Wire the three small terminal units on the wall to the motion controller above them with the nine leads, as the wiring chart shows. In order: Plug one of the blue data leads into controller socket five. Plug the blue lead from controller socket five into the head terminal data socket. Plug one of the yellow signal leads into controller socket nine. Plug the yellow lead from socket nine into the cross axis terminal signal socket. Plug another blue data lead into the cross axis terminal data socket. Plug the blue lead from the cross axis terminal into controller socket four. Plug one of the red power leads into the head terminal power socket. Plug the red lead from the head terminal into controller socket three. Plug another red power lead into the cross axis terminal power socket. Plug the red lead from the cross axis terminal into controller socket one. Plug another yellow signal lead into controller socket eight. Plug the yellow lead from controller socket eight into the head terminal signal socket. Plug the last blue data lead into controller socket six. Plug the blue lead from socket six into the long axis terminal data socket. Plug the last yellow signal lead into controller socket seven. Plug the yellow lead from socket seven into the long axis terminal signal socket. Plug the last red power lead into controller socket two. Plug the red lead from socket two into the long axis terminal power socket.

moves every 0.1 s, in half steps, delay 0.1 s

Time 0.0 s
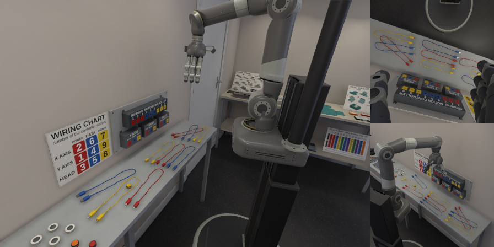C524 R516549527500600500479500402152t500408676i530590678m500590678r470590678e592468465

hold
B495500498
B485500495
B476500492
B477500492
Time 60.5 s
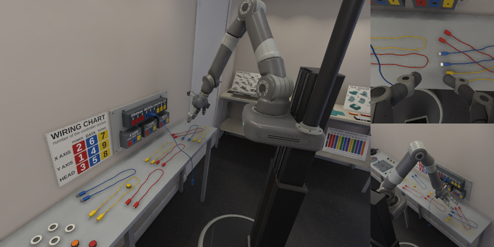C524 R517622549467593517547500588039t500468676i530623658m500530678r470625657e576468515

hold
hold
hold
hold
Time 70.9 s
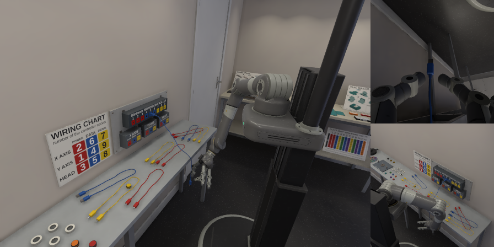C524 R527715514446574461549491413023t500475676i530623658m500521677r470621660e591568555

R485524487t500500501r500505496
R488518490t500499501r500505496
R493510496
hold
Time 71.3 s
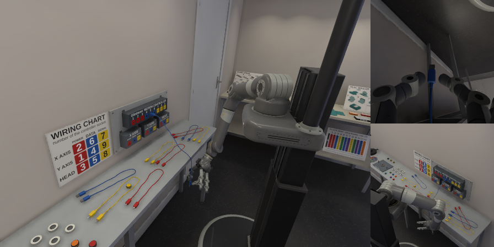C524 R524720511446574460550490414024t500475676i530624657m500522678r470624658e587574553

hold
hold
hold
Rr500502498
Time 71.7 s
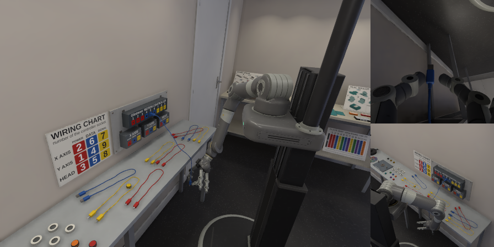C524 R524720511446574460550491414024t500475676i530625657m500522678r470623658e587575552

hold
hold
hold
hold
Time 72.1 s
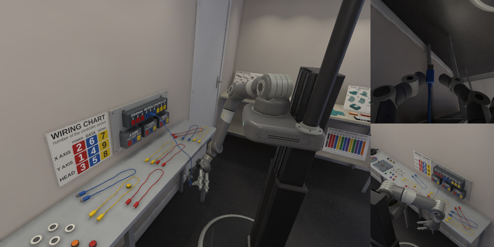C524 R524720511446574460550491414024t500475676i530625657m500522678r470623659e587575552

hold
hold
R497500501
R493502502
hold
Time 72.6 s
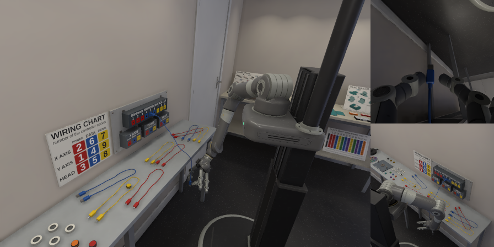C524 R523720511446574460550491414024t500475676i530625657m500522678r470623659e587575552

R496502499
hold
Rt500506500m500495500r500502498
hold
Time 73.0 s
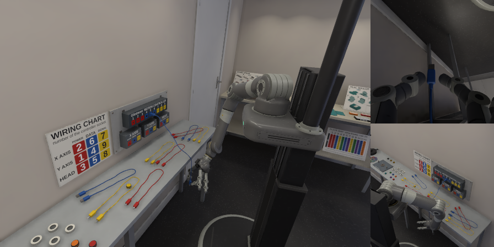C524 R522721511446574460550491414024t500475676i530625657m500522678r470623659e585575552

Rm500495500
Rt500506500m500495500
Rt500506500m500495500
Rt500501499m500498499
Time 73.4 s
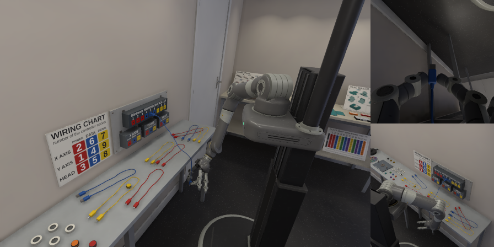C524 R522721511446574460550491414014t500481676i530625657m500518678r470622659e586575552

Rt500507497i500497503m500488495r500501499
Rt500513493i500493506m500477489r500497502
Rt500519491m500471485r500493505
Rt500518492i500492506m500472486r500492506
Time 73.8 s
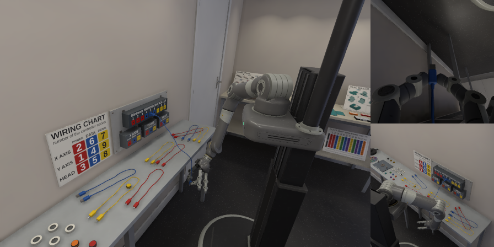C524 R522721511446574460550491414010t500483676i530622659m500516678r470620661e586575552

Ri500492506r500494504
Ri500492506r500498501
Ri500492505r500501500
Ri500492505r500503498
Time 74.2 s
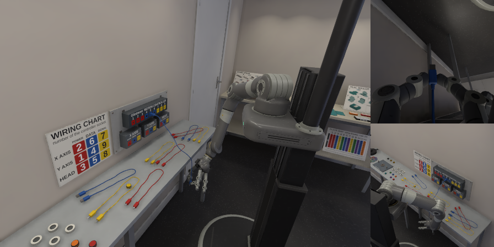C524 R522721511446574460550491414009t500484675i530613667m500516678r470606672e586575552

Ri500492505r500503498
Ri500492505
Ri500492504r500498501
R506496502t500525487i500496502m500461477r500499501
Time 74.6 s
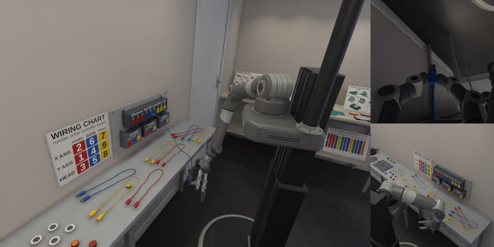C524 R522721511446574460550491414009t500484675i530605672m500516678r470608670e586575552

R516488503t500528485i500497501m500456473r500498501
R532476504t500529485i500497501r500498501
R547466504m500456472r500499500
R556454509t500528485i500497501r500498501e556458515
